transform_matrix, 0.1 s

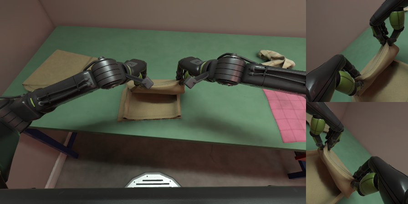R 488 -112 959, 18 16 -97, 88 42 23, 1, tips 17 34 124, 21 50 125, 4 49 126, -13 47 122, -28 49 109. L 484 35 954, 17 -13 -98, -91 36 -20, 5, tips 16 -28 124, 19 -48 125, 5 -48 126, -13 -47 122, -28 -49 109. Base. Head -1 57. Camera 94 -1 1400, 55 0 -84, -1 -100 0
right matrix: -0.447 0.877 0.176 0.488 0.892 0.422 0.162 -0.112 0.067 0.229 -0.971 0.959; gripper: 0.001; thumb: 0.017 0.034 0.124; index: 0.021 0.050 0.125; middle: 0.004 0.049 0.126; ring: -0.013 0.047 0.122; little: -0.028 0.049 0.109
left matrix: -0.381 -0.910 0.165 0.484 -0.923 0.362 -0.131 0.035 0.060 -0.203 -0.977 0.954; gripper: 0.005; thumb: 0.016 -0.028 0.124; index: 0.019 -0.048 0.125; middle: 0.005 -0.048 0.126; ring: -0.013 -0.047 0.122; little: -0.028 -0.049 0.109
base: 0.000 0.000 0.000
head: -0.009 0.989

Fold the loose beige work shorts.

right matrix: -0.456 0.869 0.191 0.468 0.887 0.428 0.172 -0.113 0.068 0.248 -0.966 0.942; gripper: 0.000; thumb: 0.017 0.051 0.118; index: 0.020 0.037 0.120; middle: 0.004 0.045 0.123
left matrix: -0.398 -0.898 0.188 0.465 -0.916 0.378 -0.134 0.035 0.050 -0.225 -0.973 0.937; gripper: 0.000; thumb: 0.017 -0.046 0.119; index: 0.019 -0.037 0.120; middle: 0.005 -0.042 0.123; ring: -0.013 -0.048 0.122; little: -0.028 -0.050 0.109
head: -0.008 0.988
